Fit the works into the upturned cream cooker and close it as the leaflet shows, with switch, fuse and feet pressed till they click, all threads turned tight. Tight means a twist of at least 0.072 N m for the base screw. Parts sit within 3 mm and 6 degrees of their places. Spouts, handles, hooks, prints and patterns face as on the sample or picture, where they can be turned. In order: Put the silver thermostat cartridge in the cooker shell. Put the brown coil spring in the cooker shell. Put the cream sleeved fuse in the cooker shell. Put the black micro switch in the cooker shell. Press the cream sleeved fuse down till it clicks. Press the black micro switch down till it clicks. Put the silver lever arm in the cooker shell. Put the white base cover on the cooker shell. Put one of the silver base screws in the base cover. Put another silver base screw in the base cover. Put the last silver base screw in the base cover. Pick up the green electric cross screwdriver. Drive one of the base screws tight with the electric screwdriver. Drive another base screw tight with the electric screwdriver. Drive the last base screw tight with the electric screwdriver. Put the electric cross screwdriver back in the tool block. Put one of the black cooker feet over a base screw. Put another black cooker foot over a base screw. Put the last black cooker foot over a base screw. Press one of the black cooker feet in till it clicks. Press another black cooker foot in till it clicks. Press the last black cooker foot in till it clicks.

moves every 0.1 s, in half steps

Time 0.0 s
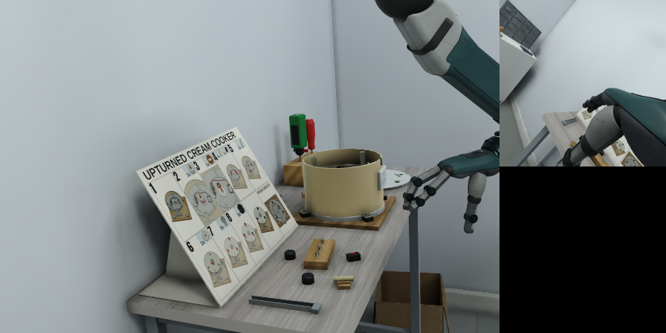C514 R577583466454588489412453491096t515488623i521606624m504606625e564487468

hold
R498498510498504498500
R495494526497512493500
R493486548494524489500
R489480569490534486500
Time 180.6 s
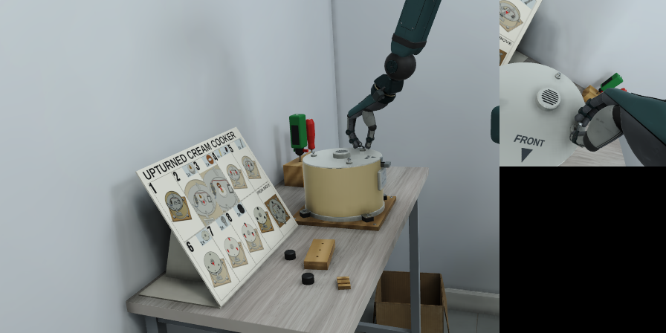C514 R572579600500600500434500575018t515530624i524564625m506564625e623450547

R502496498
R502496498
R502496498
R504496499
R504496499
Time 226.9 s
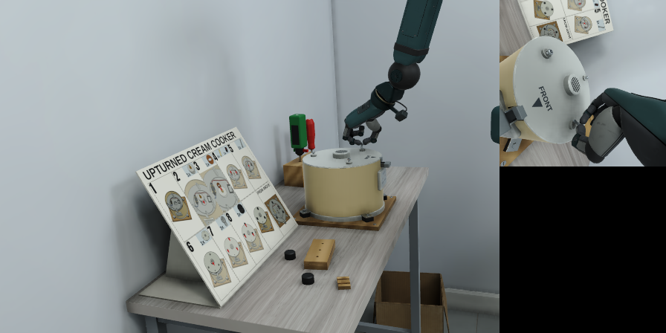C514 R571580601512589544404500526000t518536606i519555608m507544567e619452547

R503496507500502500500
R505496507
R505496507
hold
hold
hold
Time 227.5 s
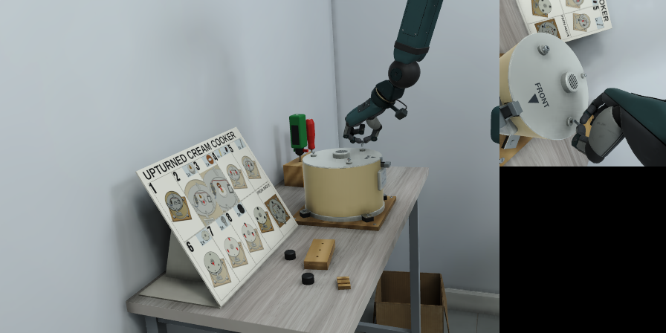C514 R572579603512589544404500527000t518536606i519555608m507544567e620451547

R498492500
R492486499
R483488495500496500500
R474496489500494500500
R466500488500492500500
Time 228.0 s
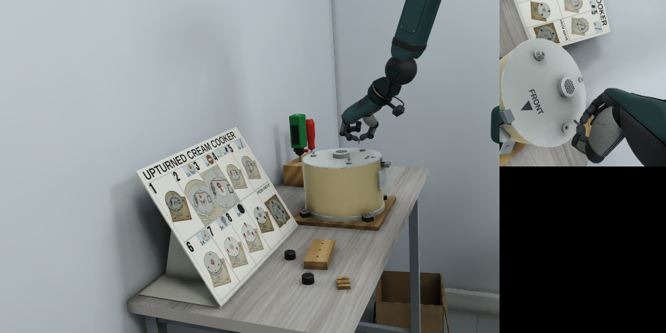C514 R569577602511589544403500525000t518536606i519555608m507544567e620451546

R464502487500492500500
R466502488500492500500
R466500488500492500500
R474504489
R481510490500496502500
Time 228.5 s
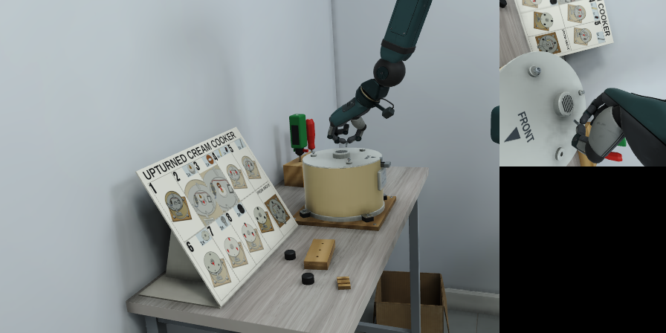C514 R560578599508589545402500518000t518536606i519555608m507544567e616452545

R491512496
R496510499
R498508498
R497504495
R497500493500498500500
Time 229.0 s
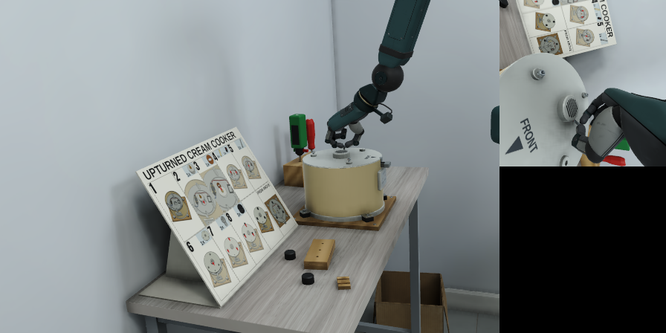C514 R558580598507589545402499518000t518536606i519555608m507544567e614454546

R497498495
R499496496
R499496496
R497498495498498500500
R497498495
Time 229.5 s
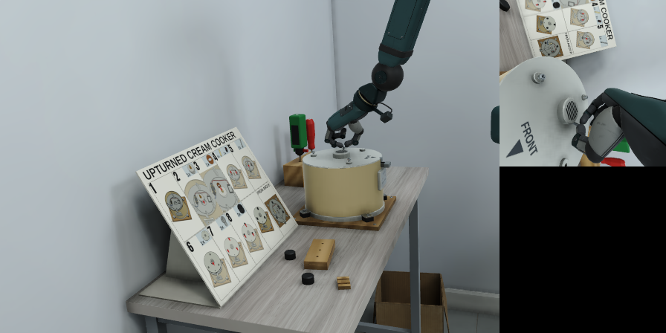C514 R558580597507589545401500516000t518536606i519555608m507544567e614453545

R497498495500498500500
R499498494
R499498496i501497499
R497500495500498500500
hold
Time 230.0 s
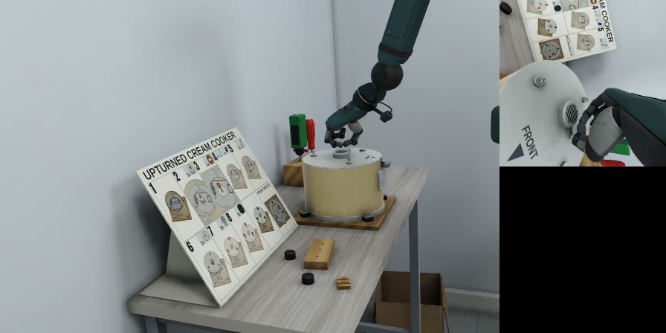C514 R557579595507589545401500515000t518538605i520552607m507544567e614453545

Ri500499500
Rt500501500i500498500
Rt500502500i500498499m500500499
Ri500497499
Rt500503499m500500498
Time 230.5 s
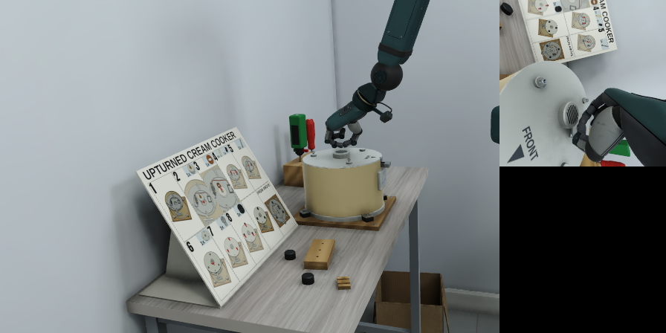C514 R557579595507589545401500515000t518539606i519551607m507544567e614453545

Rt500501500i500499500m500500499
R500498500m499500500
R500492500498502502500t500499500i500502500m499500502
R502486500498504502500t500494502i499508500m500500502
R504488501493510505500t499492502i498512500m500498505
R504496501490516508500m500499505
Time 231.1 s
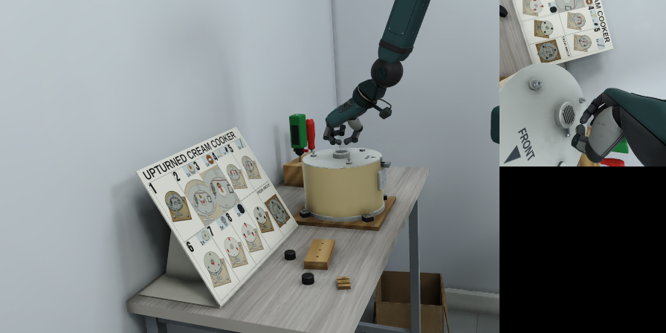C514 R557577595507590542402498519002t518534607i518558607m506544569e616452544

R504502503486520512500t500496499i499506500m500499504
R506502501483524513500m500500502
R506500501483526515500m500500502
R506500501483526515500m500501502
R508502501483526515500
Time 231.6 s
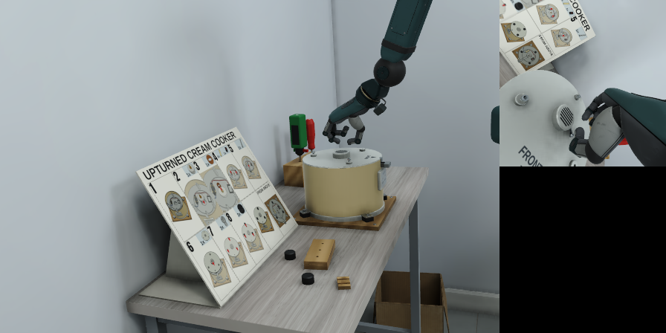C514 R558578595502596527409491541008t518530606i518564608m506543574e617452544

R508502501483526515500
R508502501483526515500
R508502501483526515500
R508502501483526515500
R508502501483526515500
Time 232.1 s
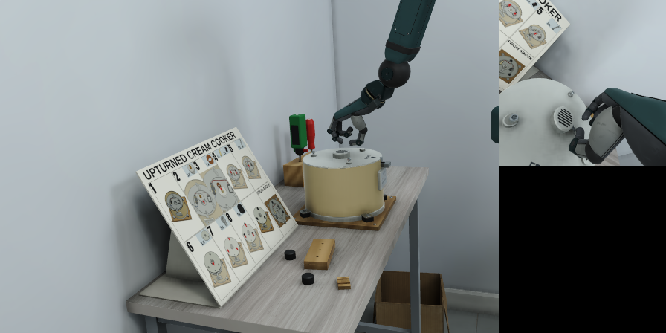C514 R560579594493599512424487564009t518530606i518564608m506544574e618452545

R508502501483526515500
R508502501483526515500
R508502501483526515500
R510502502485526516500
R510504502485526516500
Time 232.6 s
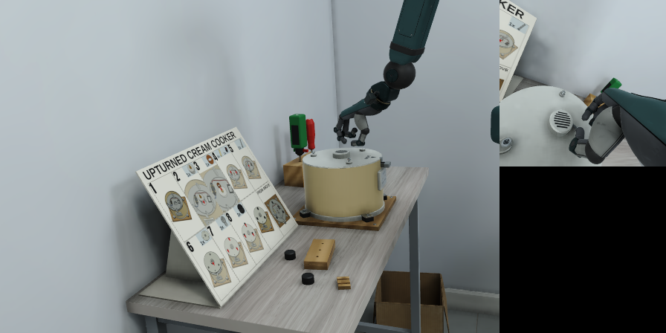C514 R562579594480598499444489582009t518530606i518564608m506544574e618452547

R508504501485526517500
R508502499483526517500
R510502500483526515500
R508502501485524516500
R506504501487522514500
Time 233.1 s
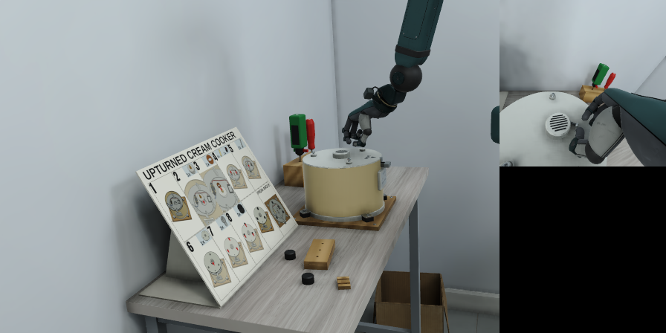C514 R563580594464593491467496594009t518530606i518564608m506544574e619452548

R506504499490516510500
R506502499493512507500
hold
hold
hold
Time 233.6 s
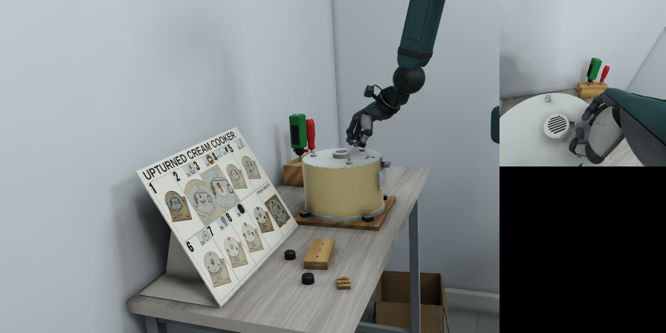C514 R564580594458590490477500597009t518530606i518564608m506544574e619453548

R493504505
R488508510502498500500
R486510512504496501500
R486512512504496501500
R493512507
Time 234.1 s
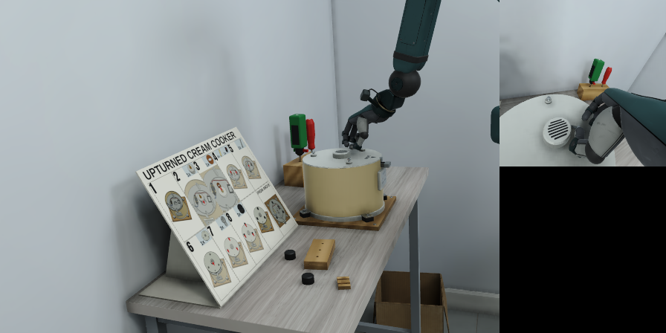C514 R561582596458590491475498597009t518530606i518564608m506544574e616455551

R497512504
R500508502
hold
hold
R500500498502496498500
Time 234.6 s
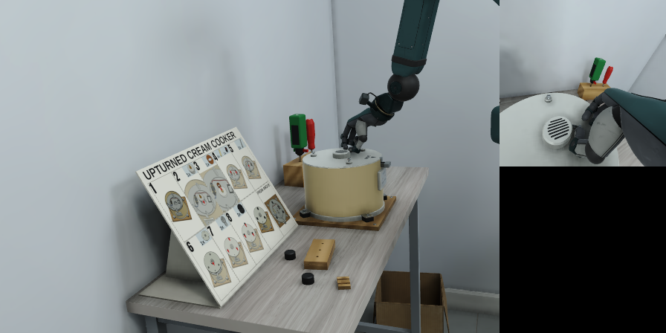C514 R561584597458590491475498597009t518530606i518564608m506544574e615456552

R498500498503494494500
R498500498503494494500
R498500498503492494500
R498500498503492493500
R498500498501492492500
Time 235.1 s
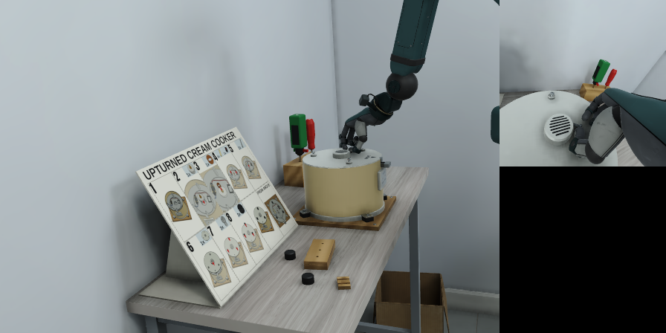C514 R561584596463593491468496595009t518530606i518564608m506544574e615456551

R500500498501494494500
R500500498503494494500
R498500498503492494500
R498500498503492493500
R498500498503492493500
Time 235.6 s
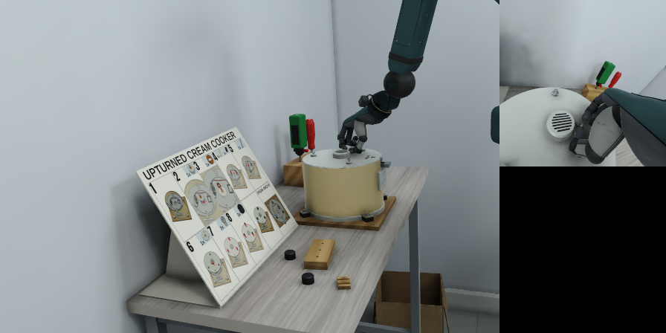C514 R561584596470595491461496592009t518530606i518564608m506544574e615456551

R498500498503492494500
R498500498503492494500
R498500498503492494500
R500500498501492494500
R500500498501492494500
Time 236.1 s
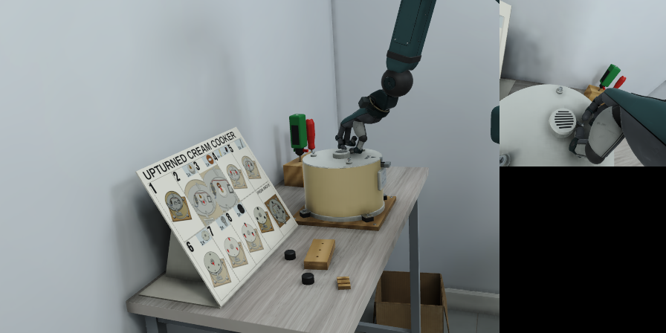C514 R561584595476597492454496589009t518530606i518564608m506544574e615455550

R500500498503494494500
R500502498503494496500
R500504498501496496500
R500504498500498498500
hold
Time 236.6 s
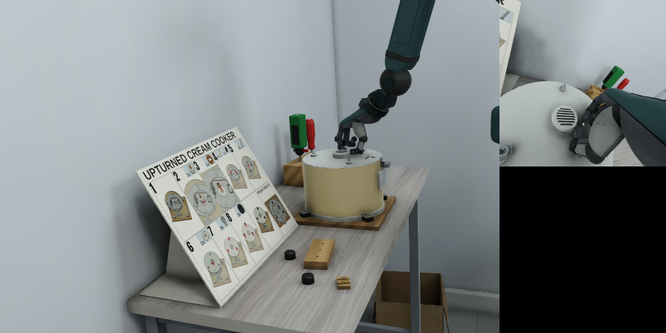C514 R561585595480598492450497587009t518530606i518564608m506544574e615455550

R500500498500502502500
hold
R500500498
R500500498500502502500
hold
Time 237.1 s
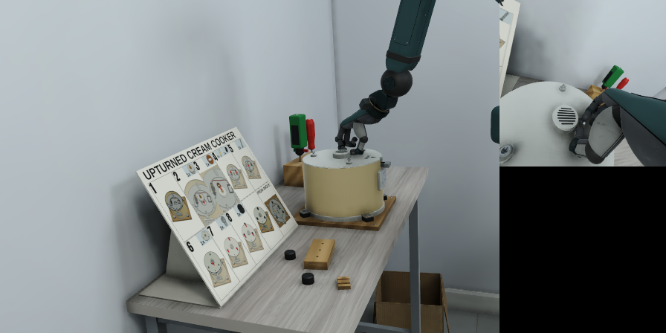C514 R561585594478597492451496587009t518530606i518564608m506544574e615455550

R500500500498502502500
hold
R500500500500502502500
R500500498500502502500
R500500498498504502500
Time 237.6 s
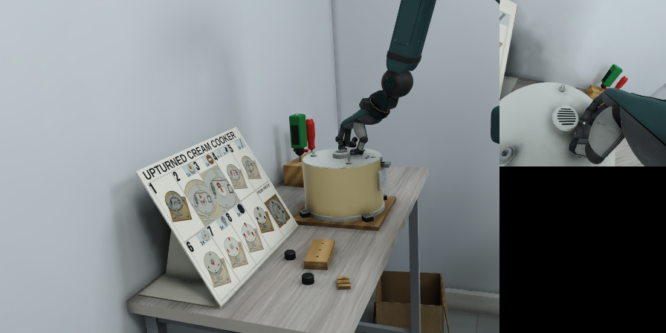C514 R561585594477597492453496588009t518530606i518564608m506544574e615455550

R500500498497504504500
R502500500499504504500
R502500500
R500500498500504502500
R500500498497504504500
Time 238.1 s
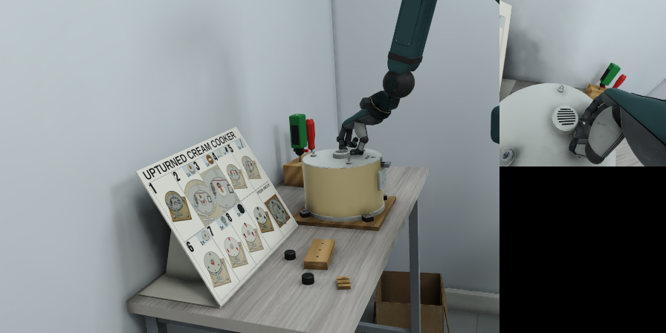C514 R561585594474596491456496590009t518530606i518564608m506544574e615455550

R500500498499504504500
R502500498499504504500
hold
R500500500498504502500
R500500500497504504500
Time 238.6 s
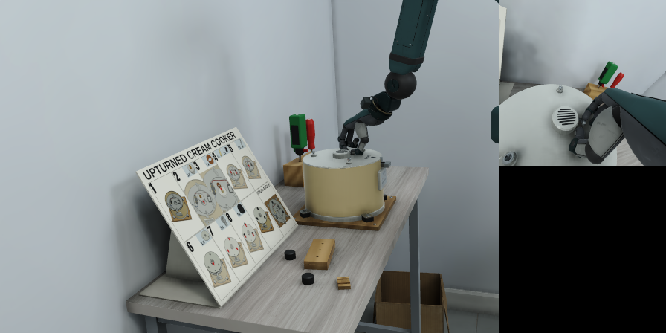C514 R561585593471595491459496591009t518530606i518564608m506544574e615456550

R500500498499504504500
R502500498499504504500
hold
R500500500500504502500
R500500500499504504500
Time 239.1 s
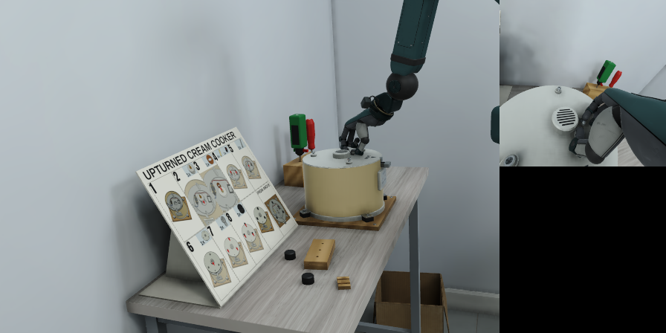C514 R561585593467594491463496593009t518530606i518564608m506544574e615456550

R500500498499504504500
R502500498497504504500
hold
R502500500500502502500
R500500498499504504500
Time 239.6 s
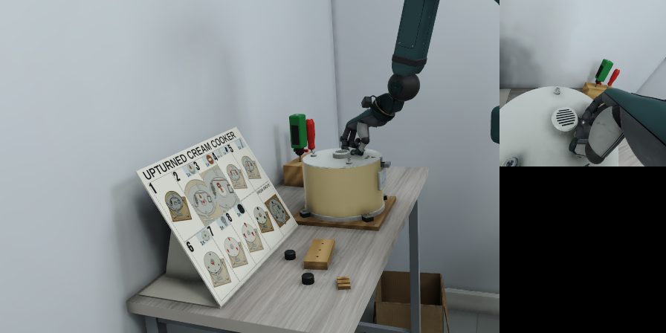C514 R561585593465593491466496594009t518530606i518564608m506544574e615456551

R500500498499504504500
R500500498499504504500
R502500500499504504500
R502500500499504504500
hold
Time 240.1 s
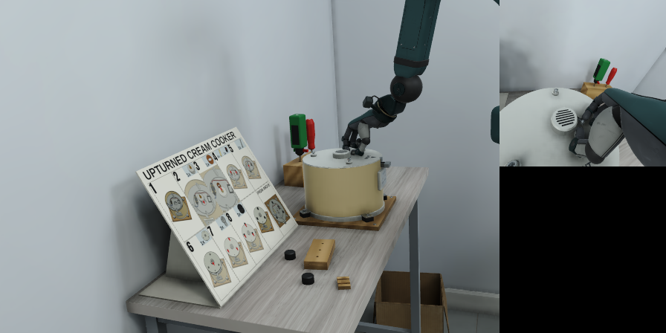C514 R562585593461591491469496595009t518530606i518564608m506544574e615456551

R500500498498502502500
R500500498497504504500
R500500500499504504500
R500500500499504504500
hold
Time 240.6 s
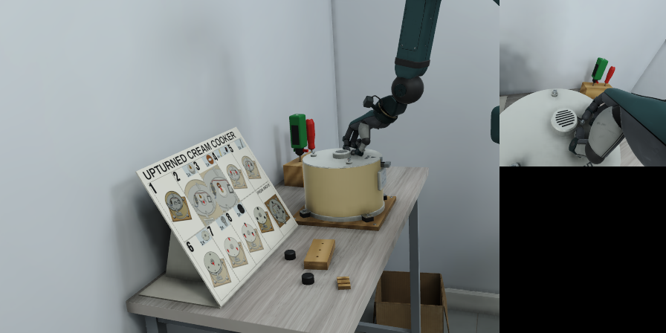C514 R562585593458590491472496596009t518530606i518564608m506544574e614456551

hold
R500500500500502502500
R502500502
R502500502500504502500
R500498502499504504500
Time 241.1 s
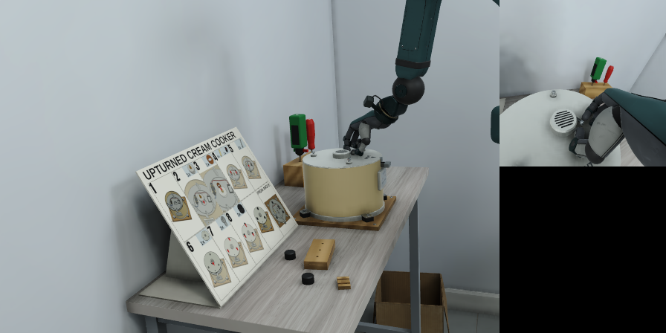C514 R562585593456589491474497597009t518530606i518564608m506544574e614457552

R500498502499504504500
R500498502499504504500
R500500502
hold
hold
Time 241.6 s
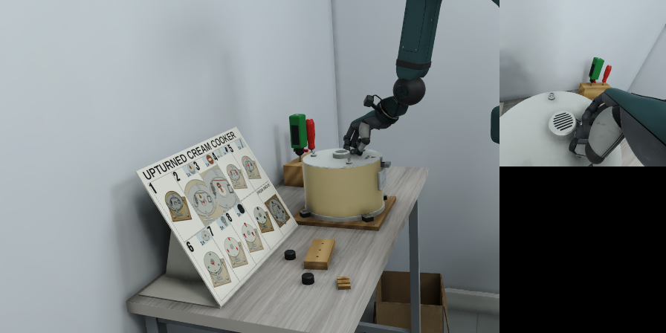C514 R561585593453588492477496597009t518530606i518564608m506544574e614457552

hold
R499500504
R499502506498500498500
R499504506
R499504504
hold
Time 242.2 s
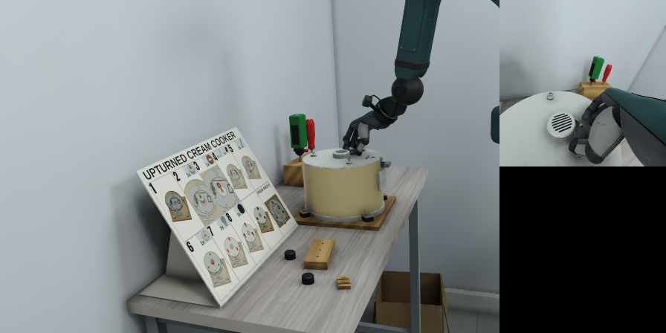C514 R561585594454588492477497597009t518530606i518564608m506544574e614457552

Rt499505500i500495500
hold
hold
Ri501495500
Ri501495500
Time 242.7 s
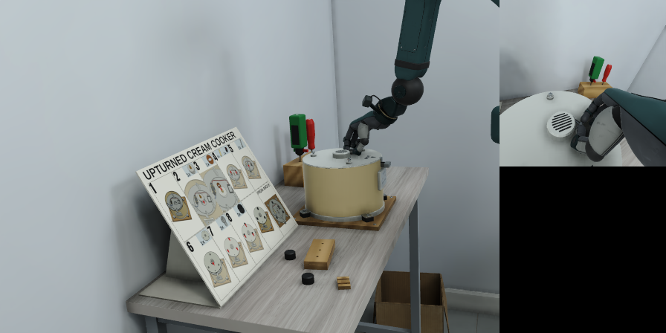C514 R561585594454588491477497597000t518535606i519558608m506544574e614457552

Rt500501501i501495500
Rt500502501
Rt500499500i500499499
Rt500501498i500498498m500500497
hold
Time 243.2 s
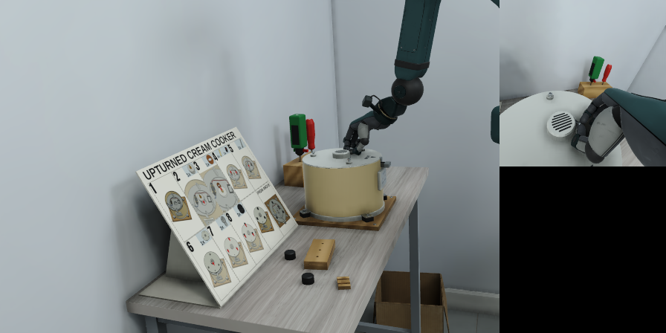C514 R561585595454588491477497597000t518535605i519555607m506544573e614457552

Ri500498499m500500497
Rt499501500i500498500m500500497
Rm500500497
Rm500500497
Rt500502500
hold
